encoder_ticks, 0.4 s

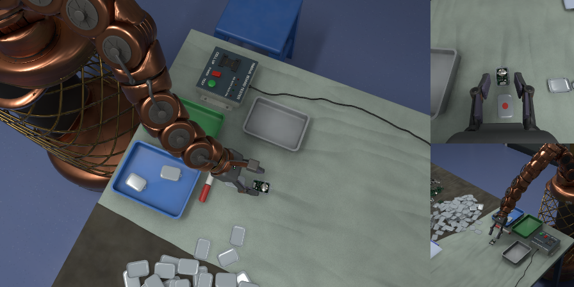R joints 37 17 -28 24 -34 -11 -125, 740 -99 55, 70 9 -71, 13 -99 0, 48. Torso joints 588. Camera 722 -302 910, -13 28 -95, 92 40 -1
2467,2245,1730,2316,1664,1922,628,48,588

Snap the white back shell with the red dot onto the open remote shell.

2444,2218,1700,2366,1711,1868,622,50,590
